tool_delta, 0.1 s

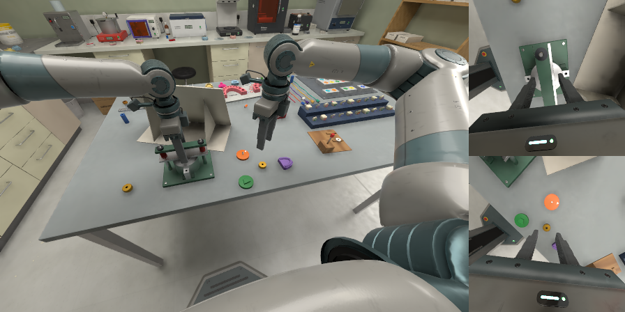R 104 368 401, 0 100 0, 58 0 82, 46. L -184 413 389, 0 100 0, -23 0 97, 60. Camera 502, 0 74 67, 100 0 0

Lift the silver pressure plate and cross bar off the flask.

R507499455500500495540 L500500500500500500470
